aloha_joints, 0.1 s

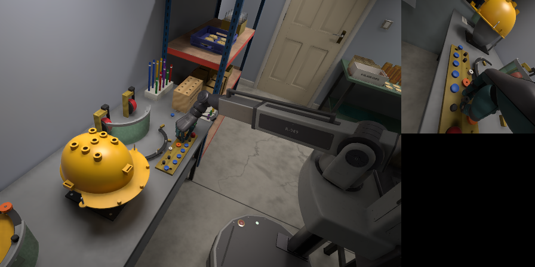R joints 21 73 156 38 -72 -95, 658 -110 27, 0 -1 -100, 46 89 -1, 12, tips 15 34 122, 24 61 123, 6 60 123, -9 32 78, -18 32 70. Torso joints 689. Base. Camera 395 671 782, 18 -74 -65, -91 -38 18
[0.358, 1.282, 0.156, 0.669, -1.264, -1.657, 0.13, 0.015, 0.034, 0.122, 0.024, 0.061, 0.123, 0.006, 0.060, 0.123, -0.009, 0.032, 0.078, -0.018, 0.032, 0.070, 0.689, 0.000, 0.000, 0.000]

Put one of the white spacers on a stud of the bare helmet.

[0.358, 1.282, 0.156, 0.669, -1.264, -1.657, 0.12, 0.015, 0.032, 0.122, 0.024, 0.058, 0.122, 0.006, 0.060, 0.122, -0.009, 0.031, 0.077, -0.017, 0.032, 0.070, 0.689, 0.000, 0.000, 0.000]
